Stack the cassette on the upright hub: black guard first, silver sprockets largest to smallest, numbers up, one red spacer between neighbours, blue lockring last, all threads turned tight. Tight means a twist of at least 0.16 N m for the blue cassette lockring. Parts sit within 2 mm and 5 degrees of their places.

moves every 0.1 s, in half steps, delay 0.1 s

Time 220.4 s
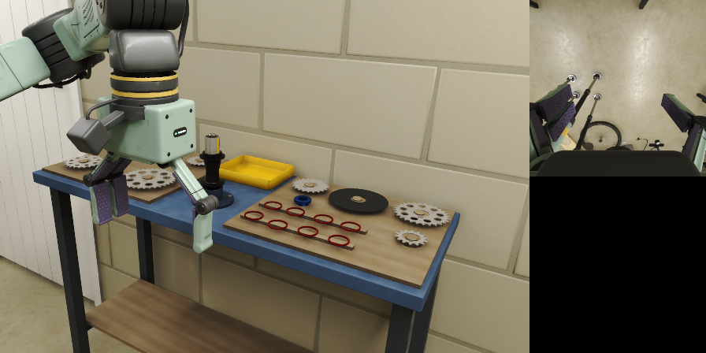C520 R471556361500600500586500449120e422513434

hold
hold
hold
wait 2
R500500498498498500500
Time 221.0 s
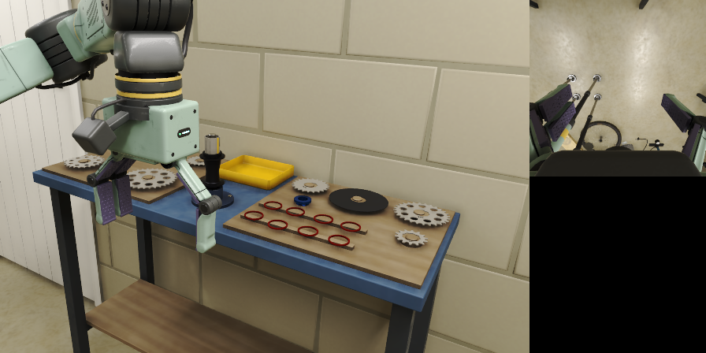C520 R472556361500600500586500449120e423513435

R501502492490496503500
R502506484483490508500e499510506
R506506475475486512500e497510508
R509504469467480513500e497516510
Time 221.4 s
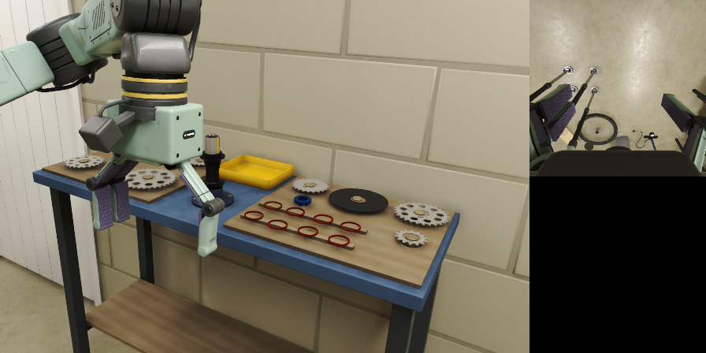C520 R472557359497600491589499453120e422515435

R514500462459474516500e495526515
R522492458452468521500e494530517
R534480455444460525500e494536519
R548468457436454528500e490542523
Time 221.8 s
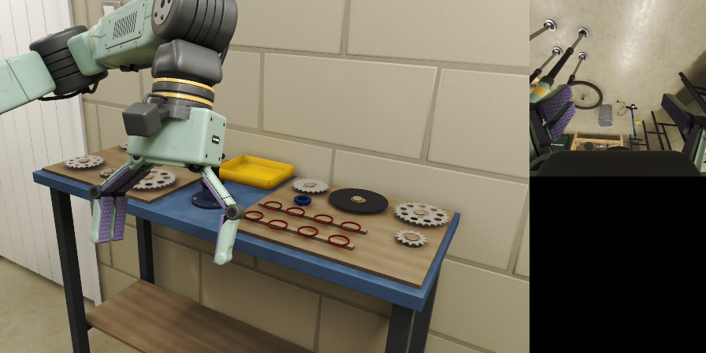C520 R476556350489591460596500473120e422519438

R567454467431446531500e488550525
R591440485425438535500e486552525
R615432509421432540500e486556523
R639428543418424544500e478558526
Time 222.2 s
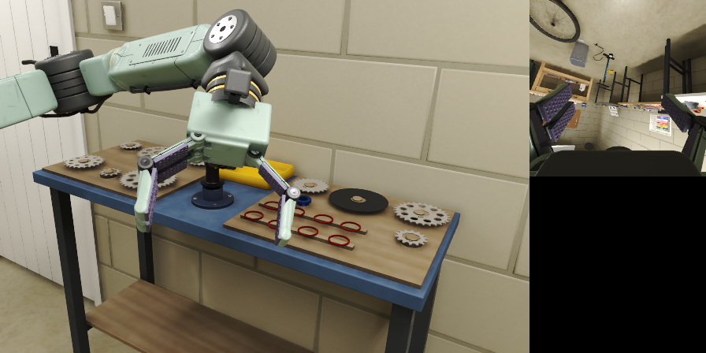C520 R492545345497557418598519509120e420528442

R661432587412418551500e478558524
R674446632412416551500e478560522
R679468672412414551500e478564520
R672496702414412550500e479556514
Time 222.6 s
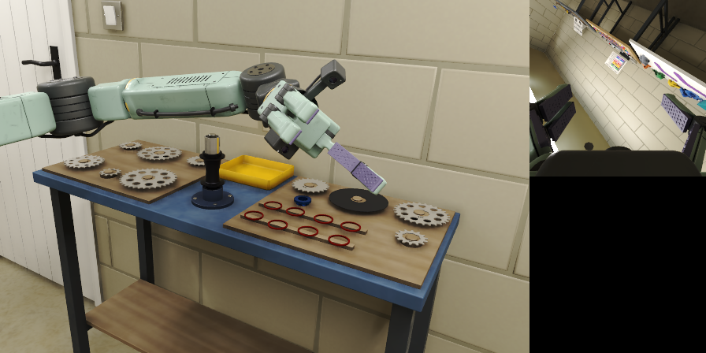C520 R526532366540506408567566533120e416539447

R656524716422414548500e485546510
R631544714432416545500e494534505
R608558701444420542500e500520500
R583558671457426536500e508502495
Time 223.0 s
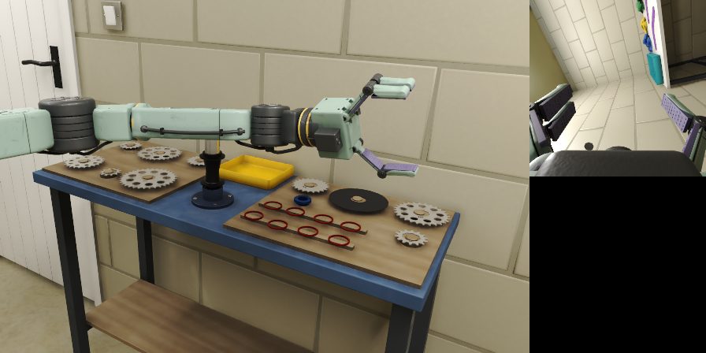C520 R557538411586488451522596515120e414548448

R564552641469432535500
R547542610479438534500
R533532589487440531500
R519524569493446531500e528472479
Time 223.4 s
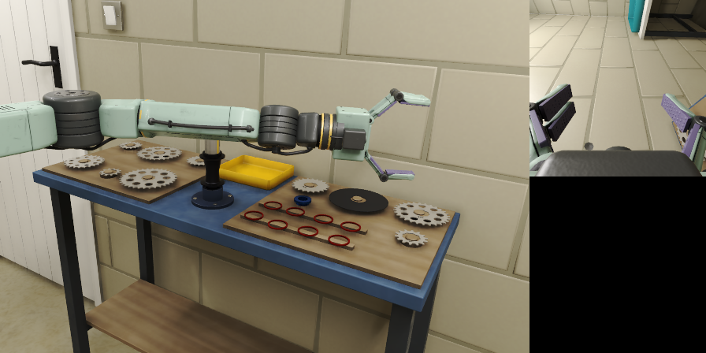C520 R569548439600505496494600497120e417545446

R506520558495450531500e532466475
R493518551495450531500e532464473
R482518544495454529500
R472516541493456529500
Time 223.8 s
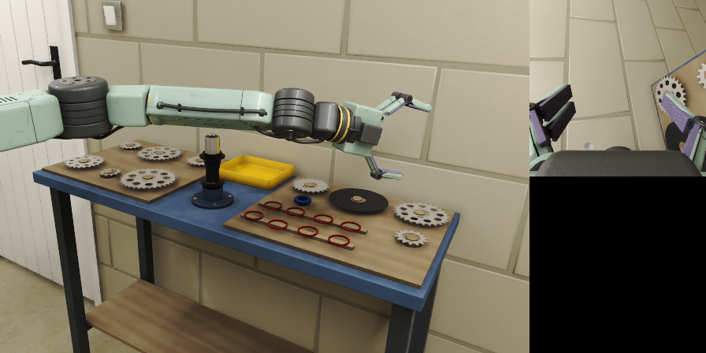C520 R570553451591527530476596487120e423539441

R464520542491456527500
R457522538488458525500
R453524535486460523500
R449524533486462521500e518480480
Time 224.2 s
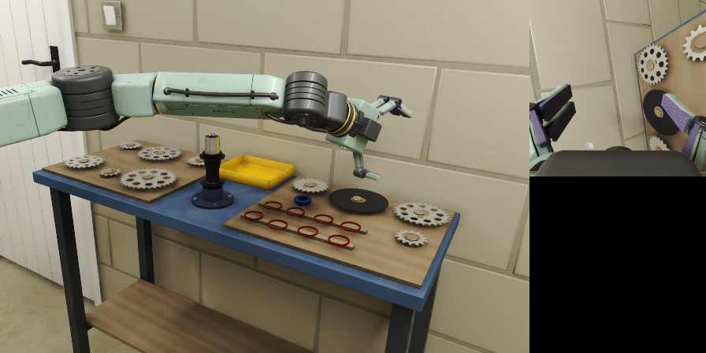C520 R561557460571546553465589470120e427534437

R449526529486464519500
R452524525486468517500
R458522518487472515500
R463518512489476511500
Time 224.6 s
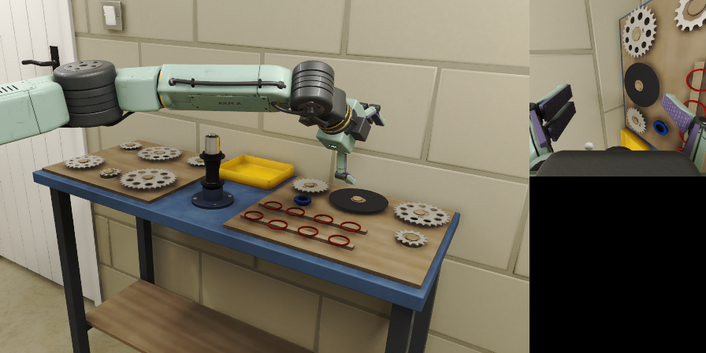C520 R551563466550560562464580452120e430531434

R473514507491482509500
R478510506495488507500
R486506503496492504500
hold
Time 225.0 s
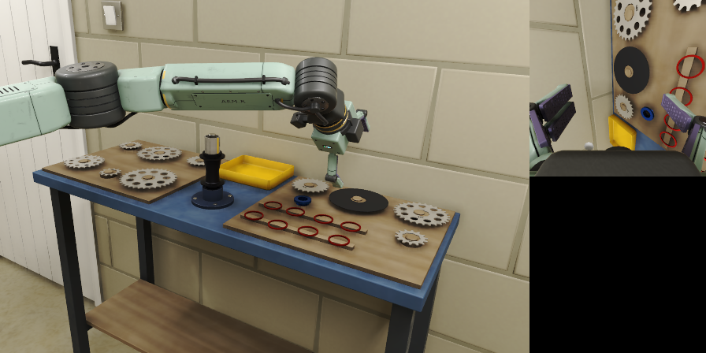C520 R545566468539566564466575443120e431532433

hold
hold
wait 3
R502498502
hold
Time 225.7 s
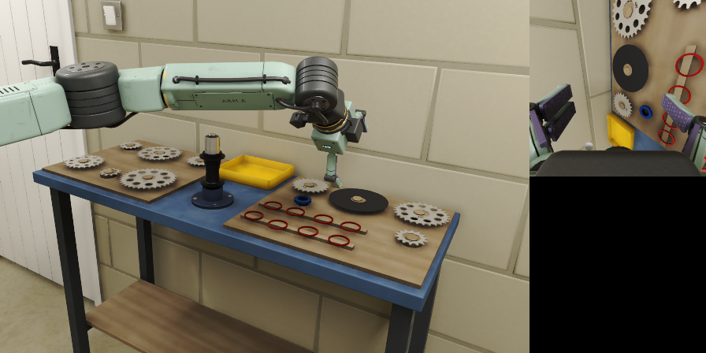C520 R545566468538567564466574442120e431532432

hold
hold
R500480500500500500460
R500456500500500500460
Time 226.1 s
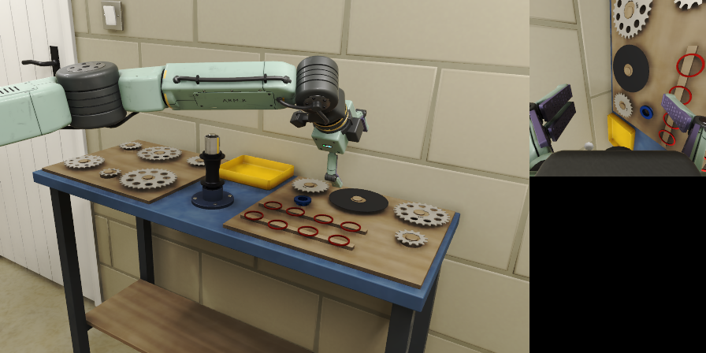C520 R545565468538567564466574442120e431532432

R502430500500500500460
R502418502500500500460e508458479
R503422506500500500460e508458477
R503448508502500500460
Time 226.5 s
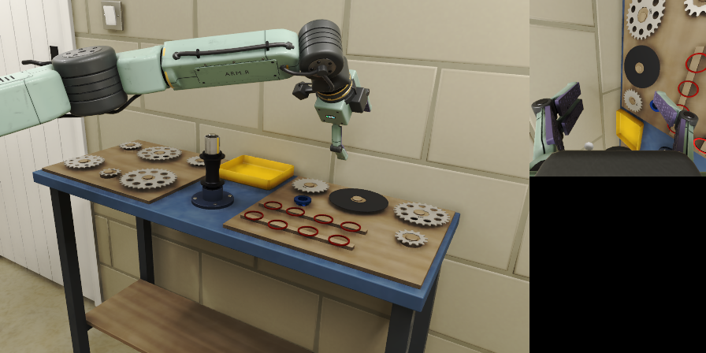C520 R545550469538567564466574442098e433525429

R505512506502500500460
R505568508500500500460
R505600508500500500460
R505604508500500500460
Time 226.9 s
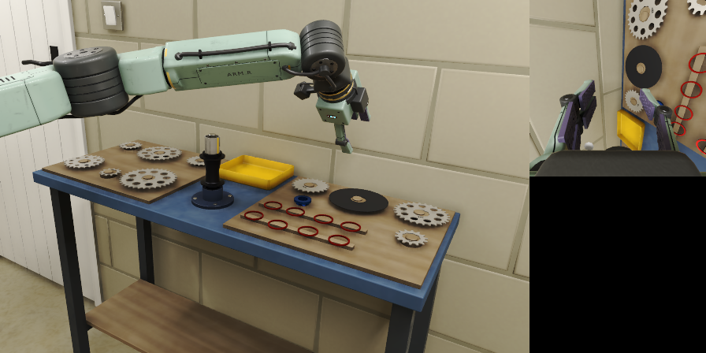C520 R546555470538567564466574442061e433526428

R505602506500500500461e499544510
R503600506
R503592506
R502582504500502500500
